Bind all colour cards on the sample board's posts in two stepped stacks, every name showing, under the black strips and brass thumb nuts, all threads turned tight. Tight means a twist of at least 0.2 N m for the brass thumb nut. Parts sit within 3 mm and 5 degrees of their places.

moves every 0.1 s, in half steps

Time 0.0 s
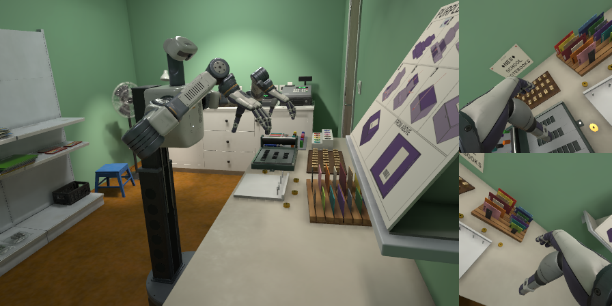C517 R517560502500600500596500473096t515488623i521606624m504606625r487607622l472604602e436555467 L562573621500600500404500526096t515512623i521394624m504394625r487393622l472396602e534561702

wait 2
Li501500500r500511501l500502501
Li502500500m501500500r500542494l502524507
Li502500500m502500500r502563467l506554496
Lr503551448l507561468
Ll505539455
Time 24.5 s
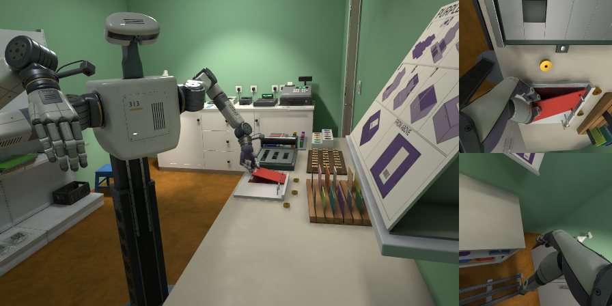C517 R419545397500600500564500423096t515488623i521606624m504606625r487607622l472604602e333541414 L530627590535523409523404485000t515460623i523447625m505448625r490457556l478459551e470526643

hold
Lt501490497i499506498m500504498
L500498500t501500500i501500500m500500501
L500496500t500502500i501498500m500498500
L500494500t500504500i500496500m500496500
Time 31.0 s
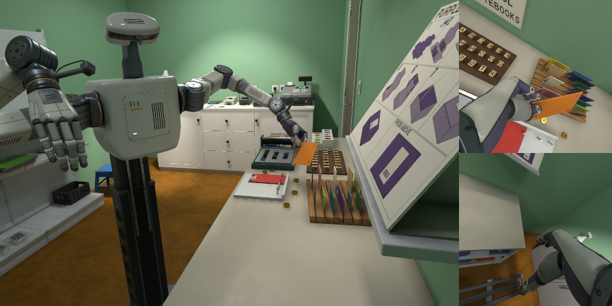C517 R420545397500600500564500423096t515488623i521606624m504606625r487607622l472604602e333541414 L573596570493555417419448472000t515458625i524446626m506446625r490458556l478458551e490522639

L420550539473458549500
L419550538473460549500
L419550538475460550500
L419550538475460550500
L419550538475458550500
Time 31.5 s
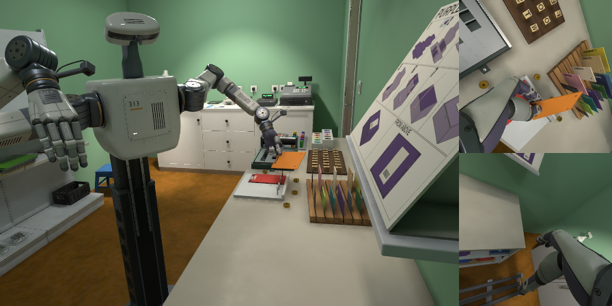C517 R419545397500600500564500423096t515488623i521606624m504606625r487607622l472604602e333541414 L553608580508533406463413467000t515458625i524446626m506446625r490458556l478458551e478522642

L420550536476460549500
L421548535476460549500
L426546534476462544500
L442536524482472536500
L460526517488482526500
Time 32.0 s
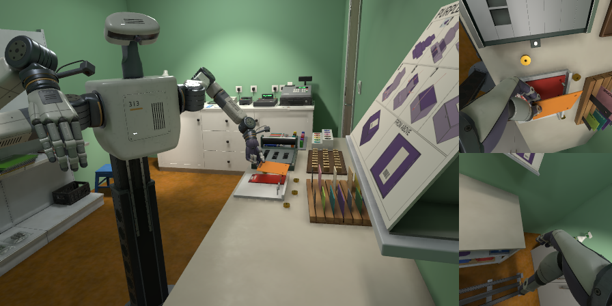C517 R419545397500600500564500423096t515488623i521606624m504606625r487607622l472604602e333541414 L535619588529520407509402482000t515458625i524446625m506446625r490458556l478458551e467525644

L481512507494490513500
L493504503
hold
L500500500
hold
hold
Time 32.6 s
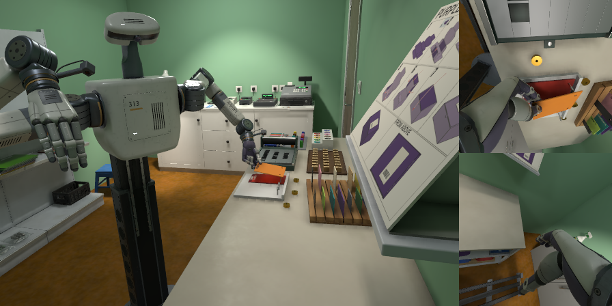C517 R419545397500600500564500423096t515488623i521606624m504606625r487607622l472604602e333541414 L532621589532519407516402485000t515459625i524446625m506446625r490458556l478458551e466526644

L502510501494498498500
L502518501489496498500
L502518501491496499500
L500512500
L500508500
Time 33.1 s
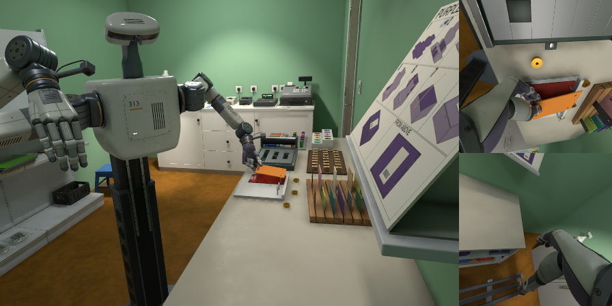C517 R419545397500600500564500423096t515488623i521606624m504606625r487607622l472604602e333541414 L533624589534514407515402490000t515459625i524446625m506446625r490458556l478458551e464532644

L500508500
L501506498502500508500
L503506499503500514500
L504506498504500517500
L503506499505500515500
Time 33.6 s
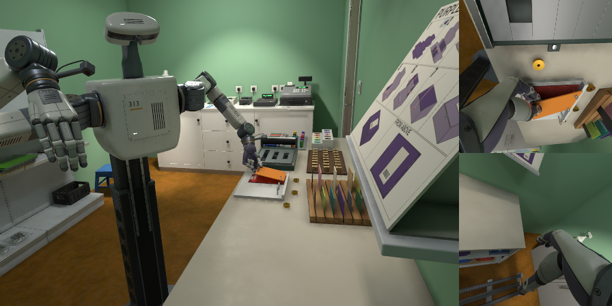C517 R419545397500600500564500423096t515488623i521606624m504606625r487607622l472604602e333541414 L533626589533519407523403489000t515459625i524446625m506446625r490458556l478458551e470530644

L501502498504500509500
hold
hold
hold
hold
Lt501489496i499505498m500504498
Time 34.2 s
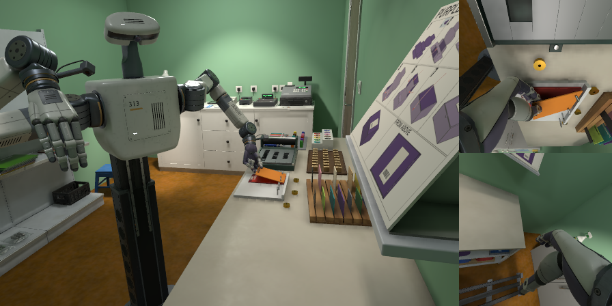C517 R419545397500600500564500423096t515488623i521606624m504606625r487607622l472604602e333541414 L533626589532521408527404487000t515459625i524446625m506446625r490458556l478458551e473528643

L500498500t501500500i500501500m500501500
L500494500t500502500i500498500m500498500
L500492500t500504500i500496500m500496500
L499494502t500508499i501491500m500492499r500501502l500501501
L495494504i500494500m500494500r500503503l501503503
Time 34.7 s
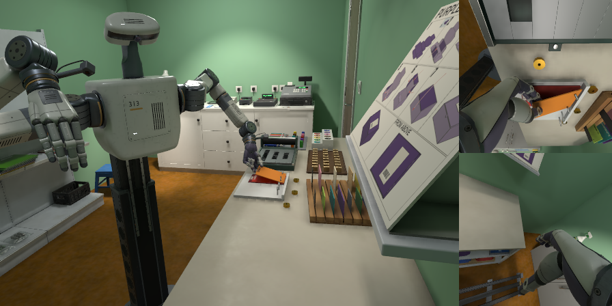C517 R419545397500600500564500423096t515488623i521606624m504606625r487607622l472604602e333541414 L533625589532521408527404487007t515463625i524441626m506441625r490458556l478458551e472527643

L484494511t500504500m500498500r500502506l500501504
L470496517i499501499r500501504l500501503
L462496523r500500503l501501506
L459494526i500501500r500500502
L468490527r500500502
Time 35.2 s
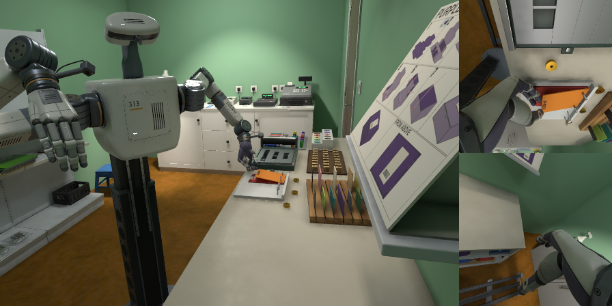C517 R419545397500600500564500423096t515488623i521606624m504606625r487607622l472604602e333541414 L526624593532521408526404487014t515467625i524439625m506439625r490460562l479461558e465525644

L478482524r500500502
L494464517501502498500r500500502
L510448511503504495500r500500502
L548434492508518479500
L583432475515530465500
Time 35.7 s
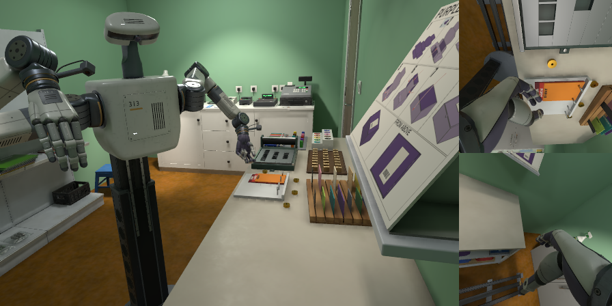C517 R419545397500600500564500423096t515488623i521606624m504606625r487607622l472604602e333541414 L527614597529522407520404483014t515467625i524439625m506439625r490460565l479461559e461518642

L611442460522538455500
L622458454522542450500
L626472452523544449500
L624480451523542449500
L621490449523542449500
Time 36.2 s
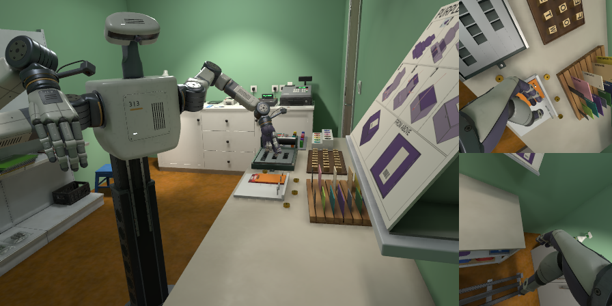C517 R420545397500600500564500423096t515488623i521606624m504606625r487607622l472604602e333541414 L556604586506534406470411465014t515467625i524439625m506439625r490460566l479461559e478519641

L622494450522542447500
L622498450523542449500
L621498452523540449500
L621500449523542449500
L619498451523542449500
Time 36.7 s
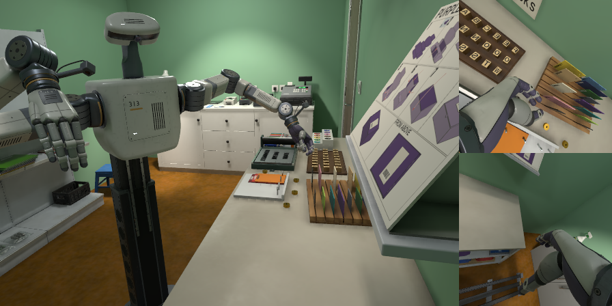C517 R420545397500600500564500423096t515488623i521606624m504606625r487607622l472604602e333541414 L586603573491554416423443472014t515467625i524439625m506439625r490460566l479461559e501529635

L618500450523540449500
L618500450525540447500
L618500450526542448500
L615502450525542450500
L605516451522538455500
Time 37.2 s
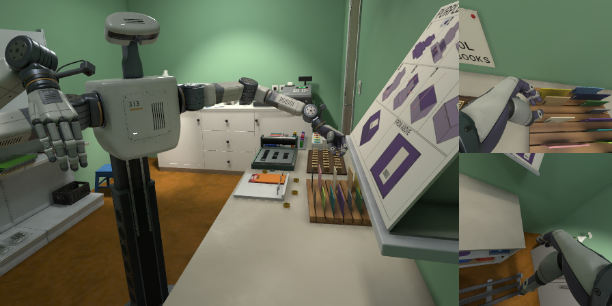C517 R419545397500600500564500423096t515488623i521606624m504606625r487607622l472604602e333541414 L616603561491574434401487499014t515467625i524439625m506439625r490460566l479461559e523538619

L590528456519532460500
L560534465514520471500e555510426
L530538479507508485500e528518456
L506538490e510526480
L499526497
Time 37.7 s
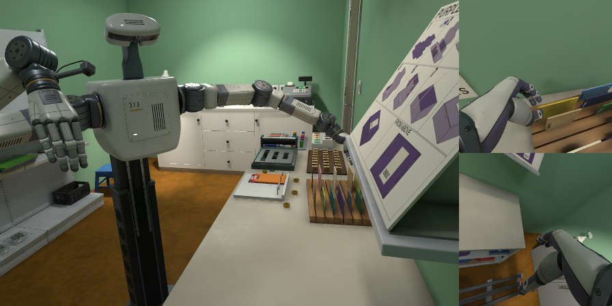C517 R420545396500600500564500423096t515488623i521606624m504606625r487607622l472604602e333542414 L630612553497582442401507514014t515467625i524439625m506439625r490460566l479461559e535542604

L498512499
hold
hold
hold
hold
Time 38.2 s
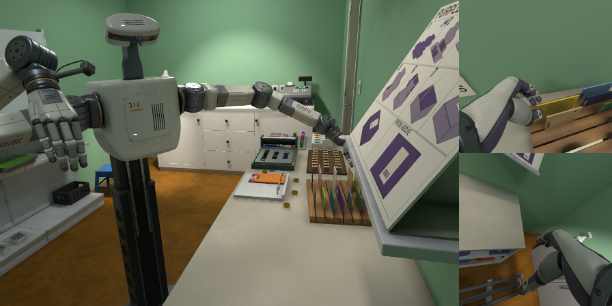C517 R419545397500600500564500423096t515488623i521606624m504606625r487607622l472604602e334542413 L630613553497582442401507514014t515467625i524439625m506439625r490460566l479461559e535543604

L499516490t500496500i500504500m500503500
L499532480t500494500i500505500m500504500
L497530482i500506500m500504500
Lt500494500i500506500m500504500
Lt500495500i500506500m500504500
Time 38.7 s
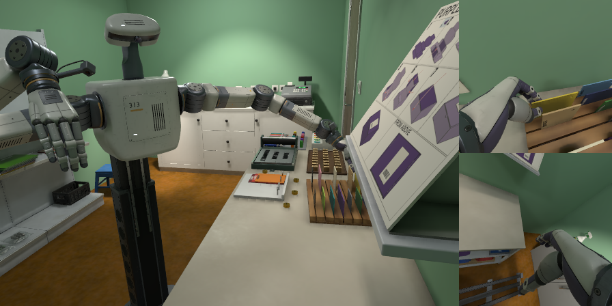C517 R420545397500600500564500423096t515488623i521606624m504606625r487607622l472604602e334542413 L629618550497582442401507514002t515462625i524445626m506443625r490460566l479461559e536546602

Li500504499m500505500
Lt500499499i499501499m500505500
Lt501492497i498505498m500501499
Lt502484494i498508497m500503497r500499498l500499498
L500496500t503477491i497511496m499507495r500500497l500500497
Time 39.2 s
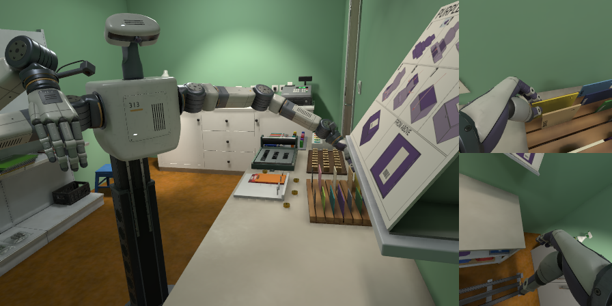C517 R420545397500600500564500423096t515488623i521606624m504606625r487607622l472604602e334542413 L629618550497582442401507514000t515461625i524447626m506446625r490460565l479461559e536546602

L500474500t502477491i497511496r500500497l501500497
L502446501t502478491m499508496r500500497l501500497
L500412500i497512495r500500497
L497390501499500502500t503479492r500500497l500500498
L493376503498496503500r500500497l500500498
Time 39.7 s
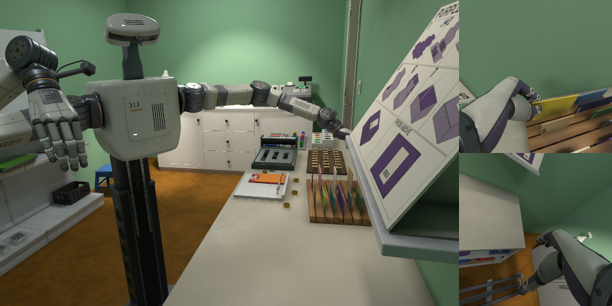C517 R420545397500600500564500423096t515488623i521606624m504606625r487607622l472604602e334542413 L629602550497581442401506514000t514459625i524447626m506446625r490460560l479461555e533541607

L482380510496492510500
L449420524488480526500t503479491i498511496r500499498l500499498
L416466539479466541500e437466569
L396508547476458549500e429460571
L391528549474456552500r499499499l500499499e427454562
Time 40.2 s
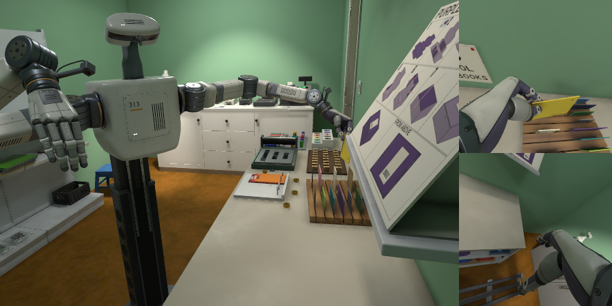C517 R420545397500600500564500423096t515488623i521606624m504606625r487607622l472604602e333541414 L614585556492572431402483493000t514459625i525448626m506446625r491459558l479460552e520533622

L392538547474456552500
L393540545474456552500
L391542549474456552500r500499499l500499499
L391540549474458552500e429476537
L388540549473458554500
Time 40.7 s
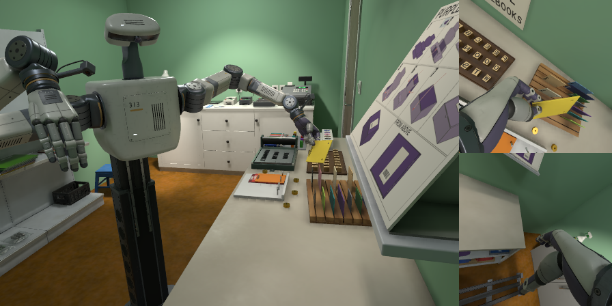C517 R420545397500600500564500423096t515488623i521606624m504606625r487607622l472604602e333541414 L587594567495551414428439468000t514459625i525448626m506446625r490458556l478458551e501523634

L387540546473458554500
L387542546475456553500
L387544546475456553500
L387552546474456552500
L388560545474458552500
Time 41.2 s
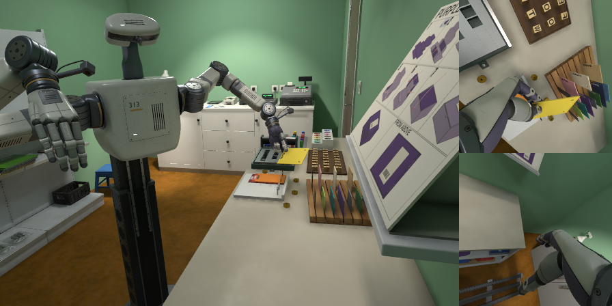C517 R419545397500600500564500423096t515488623i521606624m504606625r487607622l472604602e333541414 L558604579512530406477408467000t514459625i525448626m506446625r490458556l478458551e483519640

L392570543476460549500
L401574539478464545500
L424564530483472534500
L449546520489482524500
L475524510
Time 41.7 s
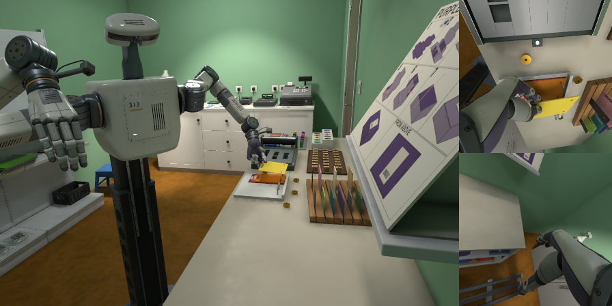C517 R419545397500600500564500423096t515488623i521606624m504606625r487607622l472604602e333541414 L537620587531521407517403484000t514459625i525448626m506446625r490458556l478458551e472524643

L491508504500498504500
L500502500
hold
hold
hold
L502504501497496505500
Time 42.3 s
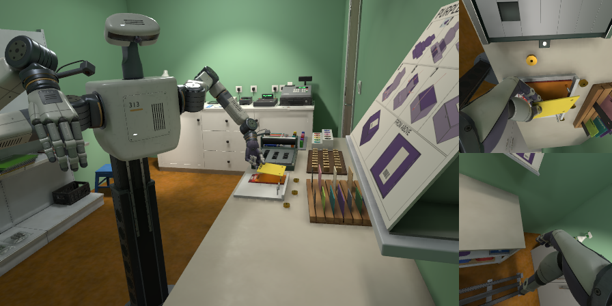C517 R419545397500600500564500423096t515488623i521606624m504606625r487607622l472604602e333541414 L536621588532521407520403485000t514459625i525448626m506446625r490458556l478458551e472524643

L502510501493494507500e495520504
L502512501492492509500e492526505
L501512503492492509500e493524503
L501510503e499514502
L500508500t504479491i496511495m499509495r500499500e499508502
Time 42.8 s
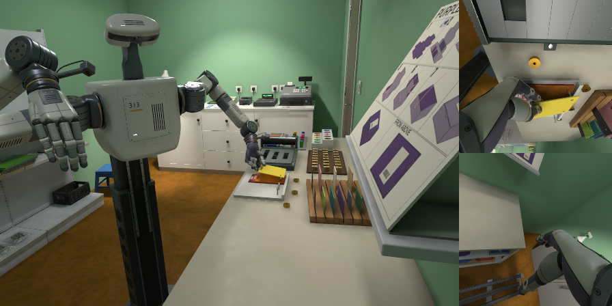C517 R419545397500600500564500423096t515488623i521606624m504606625r487607622l472604602e334542413 L536624588536518408527404492000t514459625i525448626m506446625r490458556l478458551e471529644

L501508498e502508501
L500510500501500503500e503510499
L500508500503500507500e511504498
L501506498504500512500e518492497
L504504498503500514500
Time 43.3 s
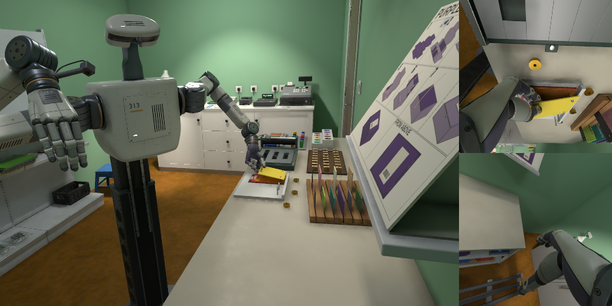C517 R419545397500600500564500423096t515488623i521606624m504606625r487607622l472604602e334542413 L536626588535520408530405491000t514460625i524448626m505446625r490457556l478458551e473530643

L503506499503498514500e518496497
hold
hold
hold
L500498500t502489496i499505498m500505498
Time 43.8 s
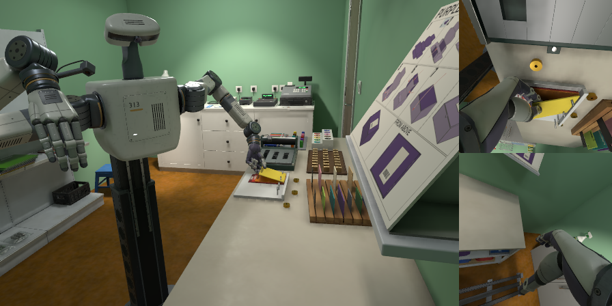C517 R419545397500600500564500423096t515488623i521606624m504606625r487607622l472604602e333542414 L537627588534524409537408489000t514460625i524448626m505446625r490457556l478458551e476530643

L500496500t499500500i500501500m500501500
L500494500t500502500i500498500m500498500
L499494502t500504500i500495500m500496500
L497494501t501507499i500490500m500492499r500501502l500501501
L493492503i500492499m500493500r500502504l501503503
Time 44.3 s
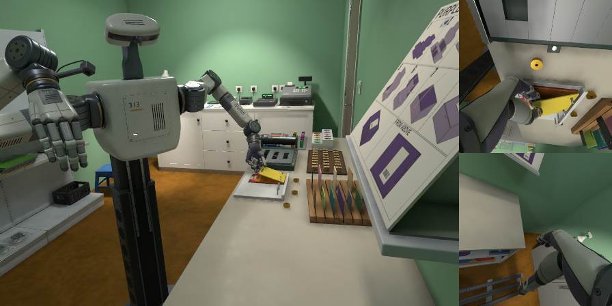C517 R419545397500600500564500423096t515488623i521606624m504606625r487607622l472604602e333542414 L537625588534524409537408489011t514466624i524441626m505440624r490458557l478459551e475529643

L485494509t501503500i500496500m501496501r500501503l500501504
L474496519m501499501r500501506l500501503
L465496525i500501500m501501500l500501505
L461494527m500502500r500501505
L467490526r500500502l501500504
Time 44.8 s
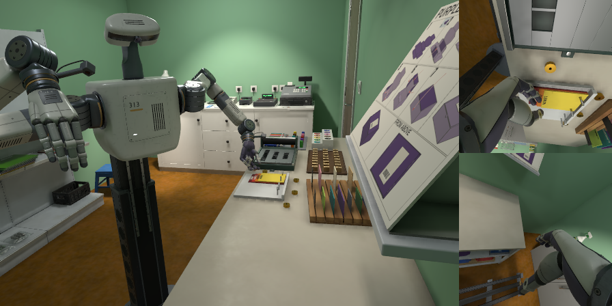C517 R419545397500600500564500423096t515488623i521606624m504606625r487607622l472604602e333542414 L529624593534524409537408489014t515467625i524439625m506438625r490460565l478461558e468527644

L478482524r500500502l501500502
L491464518501502498500
L505448510502506494500
L530436493508518479500
L555432481515530462500
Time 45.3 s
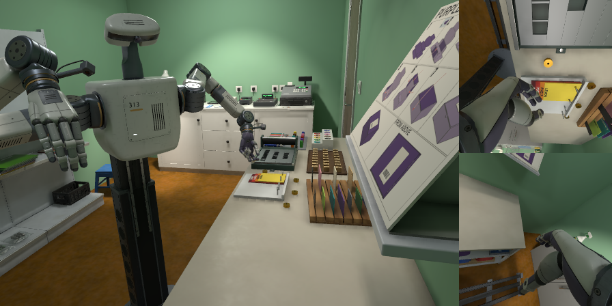C517 R419545397500600500564500423096t515488623i521606624m504606625r487607622l472604602e334542414 L531612595529525408527405483013t515467625i524439625m506439625r490460566l479461560e463520643

L571442467518538450500
L576460463518542445500
L577474461518542445500
L576484463520540446500
L575490460520540446500
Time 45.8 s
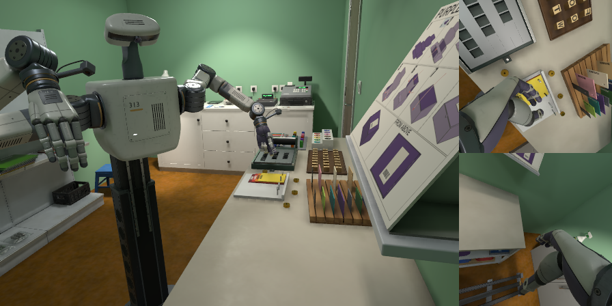C517 R419545397500600500564500423096t515488623i521606624m504606625r487607622l472604602e334542414 L549604586508533406472410466013t515467625i524439625m506439625r490460566l479461560e469521643

L576494459521542445500
L576498459518542445500
L574498459518540445500
L574500459520540446500
L574500459520540446500
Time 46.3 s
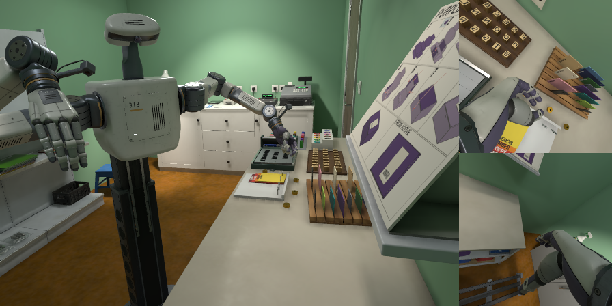C517 R419545397500600500564500423096t515488623i521606624m504606625r487607622l472604602e334542414 L567604576493550414423442473013t515467625i524439625m506439625r490460566l479461560e481531642

L574500459520540446500
L572498458518540445500
L571500460520540446500
L569502459520540446500
L567516455519538448500
